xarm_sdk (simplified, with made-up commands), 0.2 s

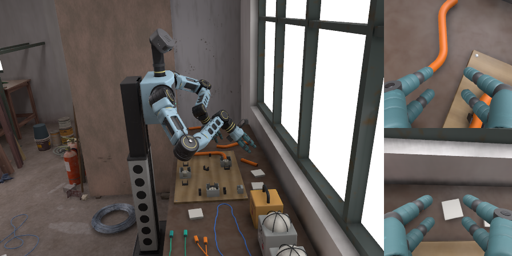R 504 -190 157, 68 -4 -74, 0 -100 6, 41, tips 19 -29 131, 19 29 131, -19 29 131, -19 -29 131. L 352 111 91, 44 16 -88, 38 -92 2, 42, tips 19 29 131, 19 -29 131, -19 -28 131, -19 28 131. Base. Camera 233 -1665 832, -1 94 -35, 100 -1 -6
right.set_servo_cartesian([504.3, -189.6, 156.9, 175.4, -42.5, 3.3])
right.set_gripper_position(314)
right.move_thumb(18.6, -28.9, 130.9)
right.move_index(18.6, 28.6, 131.3)
right.move_middle(-18.6, 28.6, 131.3)
right.move_ring(-18.6, -28.6, 131.3)
left.set_servo_cartesian([352.1, 110.7, 91.3, 178.7, -28.0, 23.2])
left.set_gripper_position(317)
left.move_thumb(18.6, 29.4, 131.1)
left.move_index(18.6, -28.5, 130.8)
left.move_middle(-18.6, -28.2, 130.7)
left.move_ring(-18.6, 28.2, 130.7)
base.move(0.0, 0.0, 0.0)

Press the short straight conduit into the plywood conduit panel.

right.set_servo_cartesian([513.6, -172.2, 141.6, 176.6, -39.7, -8.8])
right.set_gripper_position(318)
right.move_thumb(18.6, -29.0, 131.2)
right.move_index(18.6, 29.0, 131.3)
right.move_middle(-18.6, 29.0, 131.3)
right.move_ring(-18.6, -29.0, 131.3)
left.set_servo_cartesian([355.5, 155.3, 94.2, 178.9, -28.4, 34.7])
left.set_gripper_position(322)
left.move_thumb(18.6, 29.5, 131.2)
left.move_middle(-18.6, -28.8, 130.8)
left.move_ring(-18.6, 28.5, 130.8)
